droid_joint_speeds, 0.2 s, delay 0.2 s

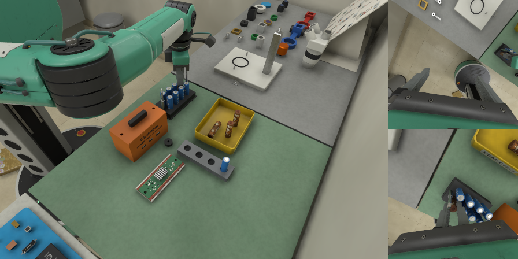R joints 96 2 -101 87 -83 80 65, 531 115 72, -1 0 -100, 32 -95 0, 17. L joints 121 70 -94 109 109 -110 42, 479 403 304, 0 0 -100, 0 -100 0, 110. Torso joints 527. Camera 686 -494 582, -10 62 -78, 98 19 3

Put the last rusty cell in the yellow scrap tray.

[0.23, 0.02, 0.20, -0.04, 0.22, 0.24, -0.05, 0.92, 0.00, 0.00, 0.00, 0.00, 0.00, 0.00, 0.00, 0.00, 0.000]
